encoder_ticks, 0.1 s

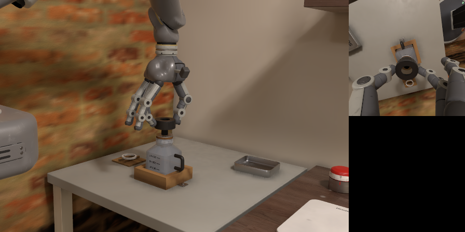R joints 18 46 40 90 -52 67 -145, 658 96 181, 0 0 -100, -93 36 0, 53, tips 0 -39 176, 30 94 176, 0 37 178, -30 94 176. Torso joints 913. Base. Camera -159 -594 420, 76 61 -21, 63 -78 3
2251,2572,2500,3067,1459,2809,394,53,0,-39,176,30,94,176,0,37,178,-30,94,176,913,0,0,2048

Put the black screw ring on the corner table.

2254,2561,2502,3069,1464,2816,395,38,0,-23,172,30,94,176,0,13,172,-30,94,176,913,0,0,2048
